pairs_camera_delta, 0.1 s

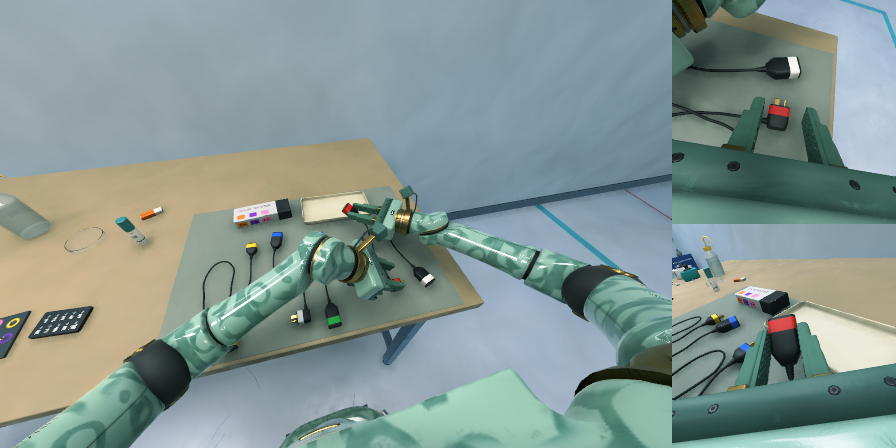R 52 -36 632, -90 -22 37, 42 -67 61, 29. L 130 118 507, 74 29 60, 25 71 -66, 41. Camera 514, 0 -68 -73

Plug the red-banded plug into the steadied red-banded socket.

R: position x=+0 y=+0 z=+0 rotation rx=+0.0 ry=+0.1 rz=+0.1 grip=-29 | L: position x=+2 y=+3 z=+4
